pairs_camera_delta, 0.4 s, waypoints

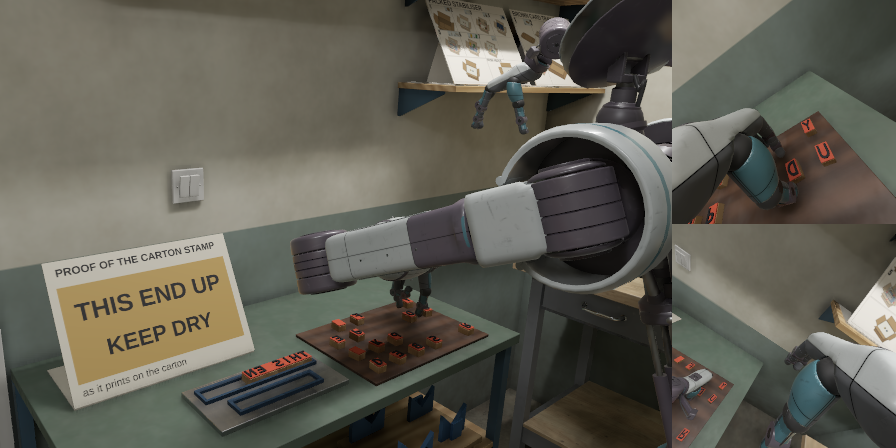R 437 -264 1544, -4 96 26, -66 -23 71, 119, tips 21 -14 152, 30 130 154, 6 130 155. L 201 225 1593, -4 96 26, 67 22 -71, 29, tips 21 -24 153, 22 -92 154, 9 -55 92. Base. Camera 1500, 4 -96 -26

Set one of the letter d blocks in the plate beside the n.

R: position x=+0 y=+0 z=+0 rotation rx=+0.0 ry=+0.1 rz=-0.1 | L: position x=+4 y=+15 z=+12 rotation rx=+0.1 ry=-1.2 rz=-0.3 grip=-7 thumb thumb_x=+0 thumb_y=-5 thumb_z=+0 index index_x=+0 index_y=+4 index_z=+0 middle middle_x=+0 middle_y=+0 middle_z=+0 | base forward=+0 left=+0 turn_left=+0.0
